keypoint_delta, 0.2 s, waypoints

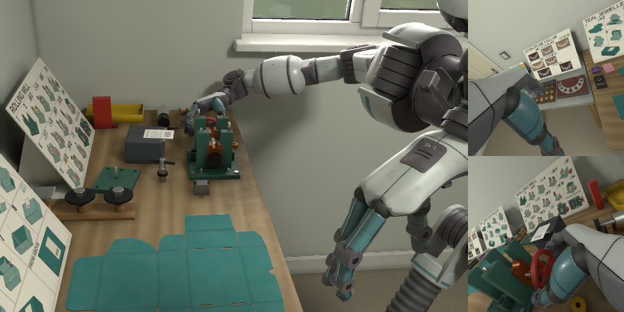R -49 699 1505, 11 44 -89, -99 0 -12, 85, tips 21 6 153, 33 111 155, 8 112 154. L 199 386 484, 0 100 0, 85 0 52, 119, tips 21 14 152, 30 -130 154, 6 -130 154. Base. Camera 758, 2 47 88, 100 -5 0

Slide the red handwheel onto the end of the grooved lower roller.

R502496495489507504519507504t503534497i498483500m500482498 L500500500 B500500500
